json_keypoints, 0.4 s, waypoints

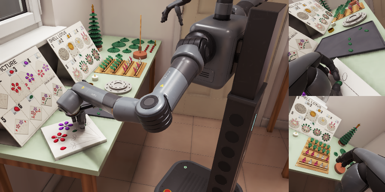R 419 -299 1096, 0 1 -100, 100 0 0, 96, tips 17 -13 122, 29 106 123, 6 107 125, -18 107 121. L 448 412 779, -7 -13 -99, -78 62 -2, 0, tips 17 -34 108, 25 -56 109, 6 -44 70, -13 -41 63. Camera -252 1021 1455, 46 -73 -50, -83 -55 3
{"right": {"points": [418.9, -299.7, 1215.7, 360.5, -298.8, 1095.9, 476.5, -299.1, 1095.5], "thumb": [16.8, -12.7, 121.9], "index": [29.1, 106.0, 123.5], "middle": [5.6, 107.0, 124.6], "ring": [-18.0, 106.8, 121.1]}, "left": {"points": [457.3, 427.6, 897.5, 440.7, 418.7, 778.6, 456.3, 406.2, 779.0], "thumb": [17.0, -33.8, 107.8], "index": [24.7, -55.6, 109.4], "middle": [5.6, -43.9, 70.3], "ring": [-13.3, -41.2, 62.8]}}

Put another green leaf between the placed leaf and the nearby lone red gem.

{"right": {"points": [418.5, -298.6, 1216.7, 360.5, -298.6, 1096.7, 476.5, -298.6, 1096.7]}, "left": {"points": [457.3, 427.7, 895.5, 440.6, 418.8, 776.6, 456.3, 406.4, 777.0], "thumb": [17.4, -36.5, 106.8], "index": [24.8, -54.1, 108.7], "middle": [5.6, -43.9, 70.2], "ring": [-13.1, -40.2, 64.2]}}
